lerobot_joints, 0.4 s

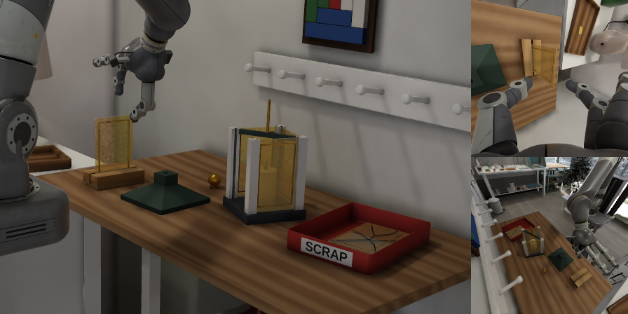R joints -22 18 -3 104 27 62 -110, 549 329 220, 2 57 -82, 4 82 57, 65, tips 0 -45 176, 30 124 157, 0 43 178, -30 125 157. Torso joints 753. Camera -472 -1190 561, 65 72 -25, 75 -66 4
{"j1.pos": -22.2, "j2.pos": 18.4, "j3.pos": -3.2, "j4.pos": 103.8, "j5.pos": 26.5, "j6.pos": 61.7, "j7.pos": -109.9, "grip.pos": 42, "thumb_x.pos": 0.0, "thumb_y.pos": -45.2, "thumb_z.pos": 176.4, "index_x.pos": 30.3, "index_y.pos": 124.4, "index_z.pos": 157.1, "middle_x.pos": 0.0, "middle_y.pos": 42.8, "middle_z.pos": 178.3, "ring_x.pos": -30.3, "ring_y.pos": 124.9, "ring_z.pos": 156.7, "t1.pos": 753.3}

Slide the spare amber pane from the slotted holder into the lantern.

{"j1.pos": -24.4, "j2.pos": 20.0, "j3.pos": -1.4, "j4.pos": 103.9, "j5.pos": 29.0, "j6.pos": 57.5, "j7.pos": -108.0, "grip.pos": 42, "thumb_x.pos": 0.0, "thumb_y.pos": -44.9, "thumb_z.pos": 176.5, "index_x.pos": 30.3, "index_y.pos": 124.2, "index_z.pos": 157.3, "middle_x.pos": 0.0, "middle_y.pos": 43.0, "middle_z.pos": 178.4, "ring_x.pos": -30.3, "ring_y.pos": 125.4, "ring_z.pos": 156.6, "t1.pos": 753.3}
